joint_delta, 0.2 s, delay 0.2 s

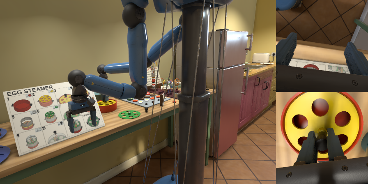R joints -43 44 44 0 -87 114, 514 188 81, 0 0 -100, 94 33 0, 23. L joints 82 -6 122 0 -115 -82, 121 513 107, 0 1 -100, 0 100 1, 94. Torso joints 809. Base. Camera -615 765 446, 76 -60 -25, -63 -78 -5

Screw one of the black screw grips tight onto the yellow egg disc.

R502504484500510969477 L498501500499500502500 B500500500
